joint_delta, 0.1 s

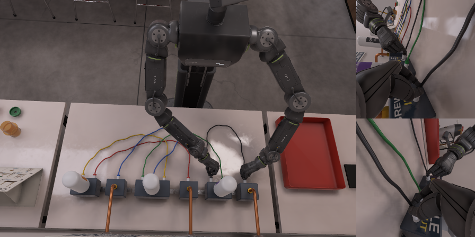R joints 38 6 -81 56 24 -15 -29, 518 81 39, 61 -1 -79, 1 100 0, 0, tips 13 31 104, 14 46 105, 5 38 53, -8 35 48, -18 35 43. L joints 50 44 -102 60 0 22 11, 528 258 40, 58 -1 -82, 0 100 -1, 0, tips 14 -31 104, 15 -47 105, 6 -38 52, -8 -35 48, -18 -35 43. Torso joints 870. Base. Camera 785 -167 1381, -40 5 -92, -2 100 6

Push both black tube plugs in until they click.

R530484463456549527494501t500506499i501496499m500500501r500500500l500500500 L507477496459499518509500t500486495i500512495m500500500r500499499l500501500 B500500500
